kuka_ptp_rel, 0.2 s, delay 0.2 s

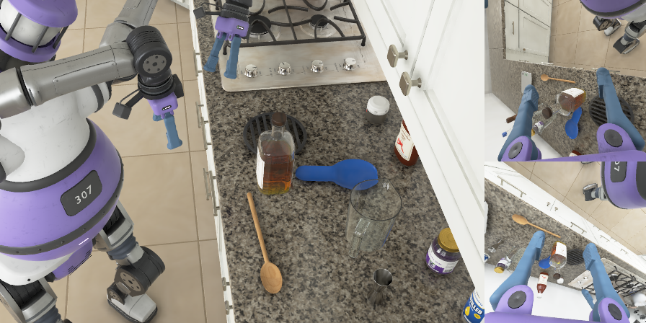R joints 151 -8 -116 66 -20 88 -2, 379 100 1279, 1 11 -99, -89 45 4, 68. L joints 38 121 -17 115 -21 80 -106, 310 357 1225, 18 -64 -75, -82 33 -47, 100. Torso joints 232. Camera 1017 -504 2171, -39 53 -75, 79 61 2

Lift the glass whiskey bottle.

R: PTP_REL {A1 0.14, A2 -0.73, A3 -0.45, A4 -1.07, A5 0.82, A6 -0.71, A7 18.58}
L: PTP_REL {A1 2.57, A2 0.00, A3 -9.05, A4 0.04, A5 3.73, A6 -5.41, A7 1.28}
